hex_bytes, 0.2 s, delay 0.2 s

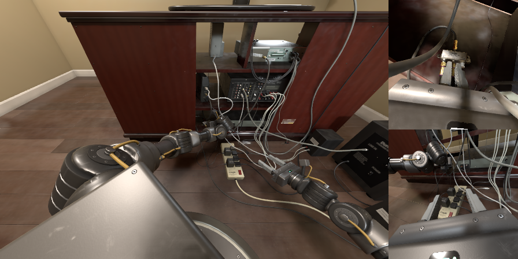R 344 520 368, -43 24 87, 90 0 44, 60. L 111 596 732, -33 61 72, 93 9 35, 10. Head 45 41. Camera 617, 0 66 75, 100 0 0

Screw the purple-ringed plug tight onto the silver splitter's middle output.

8007FF8018008008007548017FE805842812851FEF800800
